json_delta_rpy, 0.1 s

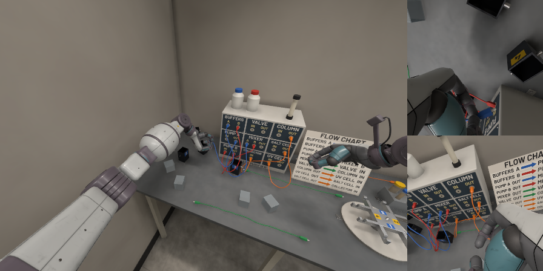R 514 -418 1136, 19 73 -66, 72 -56 -41, 6, tips 24 39 133, 26 77 135, 9 54 93. L 878 -117 968, 30 -92 -25, 47 -9 88, 0, tips 26 -48 134, 28 -64 136, 9 -56 78. Base. Camera 152 -6 1536, 81 -6 -58, -7 -100 0

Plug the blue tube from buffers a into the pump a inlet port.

{"right": {"grip": 0.06}, "left": {"position": {"x": -3.3, "y": -8.0, "z": -1.7}, "rotation": {"roll": -0.2, "pitch": -3.1, "yaw": -2.7}, "thumb": {"thumb_x": -0.4, "thumb_y": 2.1, "thumb_z": 1.5}, "index": {"index_x": -0.3, "index_y": -2.1, "index_z": 1.5}}}
